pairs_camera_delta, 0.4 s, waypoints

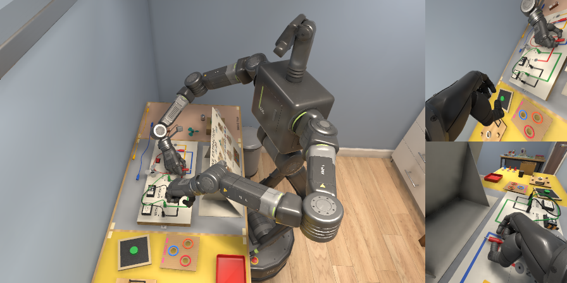R -129 136 1397, 52 58 63, 7 70 -71, 12, tips 18 28 107, 17 66 108, 6 44 74, -10 40 66, -21 39 60. L -114 210 1014, -19 79 59, 86 42 -29, 9, tips 18 -30 106, 18 -64 108, 6 -44 74, -10 -40 66, -21 -39 59. Base. Camera 1118, 4 -71 -70

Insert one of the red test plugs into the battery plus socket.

R: position x=+0 y=+6 z=+8 rotation rx=+0.0 ry=-0.1 rz=+0.0 grip=+1 thumb thumb_x=+0 thumb_y=+0 thumb_z=+0 index index_x=+0 index_y=+0 index_z=+0 middle middle_x=+0 middle_y=+0 middle_z=+0 ring ring_x=+0 ring_y=+0 ring_z=+0 little little_x=+1 little_y=+0 little_z=-1 | L: position x=+1 y=+0 z=+0 grip=+1 thumb thumb_x=+0 thumb_y=+1 thumb_z=+1 index index_x=+0 index_y=+0 index_z=+0 middle middle_x=+0 middle_y=+0 middle_z=+1 ring ring_x=+0 ring_y=+0 ring_z=+0 little little_x=+0 little_y=+0 little_z=+0 | base forward=+0 left=+0 turn_left=+0.0
